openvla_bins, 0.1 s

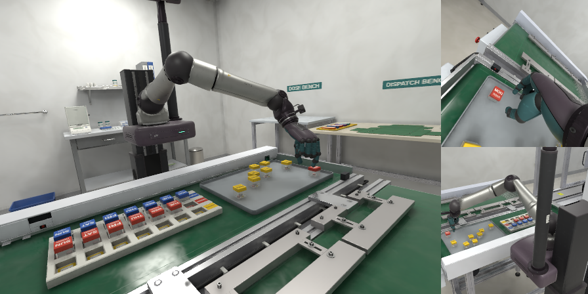R 291 49 744, 7 98 21, 55 14 -83, 21, tips 15 22 124, 15 72 126, 7 43 74, -10 41 66, -21 39 60. Base. Camera 286, -8 -98 -21

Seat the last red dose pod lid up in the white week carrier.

133 127 130 128 128 128 56 128 128 128 128 128 128 128 128 128 128 128 128 128 128 128 128 128 128
